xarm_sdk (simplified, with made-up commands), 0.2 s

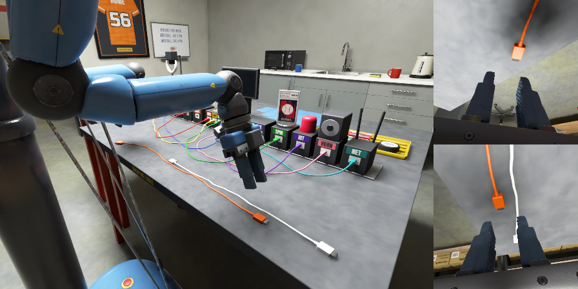R 275 -343 95, 0 -42 -91, 100 -1 1, 30. L 255 339 96, -24 35 -91, -82 -57 0, 30. Base. Camera -105 -601 377, 65 66 -39, 71 -71 -1
right.set_servo_cartesian([275.4, -342.5, 94.8, 179.6, 24.9, 89.4])
right.set_gripper_position(274)
left.set_servo_cartesian([255.3, 338.8, 95.9, -179.9, 24.9, -55.0])
left.set_gripper_position(274)
base.move(0.0, 0.0, 0.0)

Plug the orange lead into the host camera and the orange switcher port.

right.set_servo_cartesian([275.7, -340.3, 95.6, 179.6, 25.1, 89.4])
left.set_servo_cartesian([255.6, 341.0, 94.8, -180.1, 24.8, -55.1])
base.move(-3.2, -15.3, 0.0)
